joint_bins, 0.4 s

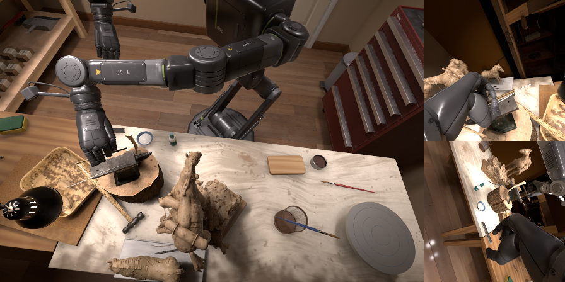R joints 88 61 -78 110 95 -58 -36, 482 -201 210, 32 -7 -95, 22 98 0, 21, tips 15 22 124, 15 73 125, 7 43 74, -10 40 66, -22 39 60. L joints 101 0 -101 37 54 -98 110, 691 170 256, 23 16 -96, -23 -95 -21, 0, tips 17 -37 107, 19 -52 108, 7 -44 68, -10 -41 60, -22 -40 54. Torso joints 288. Camera 613 511 785, -34 -33 -88, -77 63 6

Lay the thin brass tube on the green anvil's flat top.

128 128 128 128 128 128 128 56 128 128 128 128 128 128 128 128 128 128 128 128 128 128 128 126 129 128 130 127 128 130 0 128 128 128 128 128 128 128 128 128 128 128 128 128 128 128 128
